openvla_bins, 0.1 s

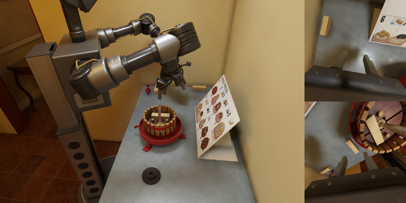R 59 -38 1069, -12 76 64, -52 51 -69, 50. L 215 -111 1239, 46 70 55, -18 68 -71, 50. Base. Camera 783, -7 -82 -57

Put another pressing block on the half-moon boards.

123 136 144 128 111 118 115 131 127 132 128 128 128 116 128 128 128
